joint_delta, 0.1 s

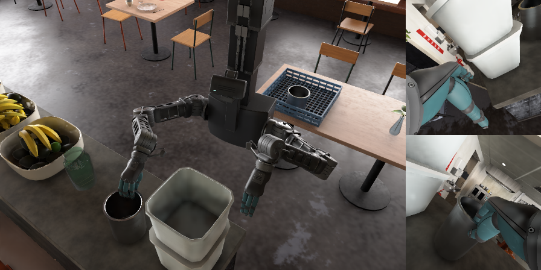R joints 101 30 -73 73 -123 65 -142, 742 -138 1322, 39 5 -92, 91 13 40, 0, tips 14 37 124, 19 51 125, 4 51 123, -13 62 121. L joints 112 49 -70 87 80 -98 36, 572 280 1363, 0 0 -100, -100 0 0, 96, tips 15 12 123, 21 -106 124, 4 -106 125, -13 -107 122. Torso joints 370. Base. Camera 1259 446 2334, -64 -34 -69, -47 88 0

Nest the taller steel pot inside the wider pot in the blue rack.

R500501500502498499502501t503521491i500487494m500497499r500496499 B500500500
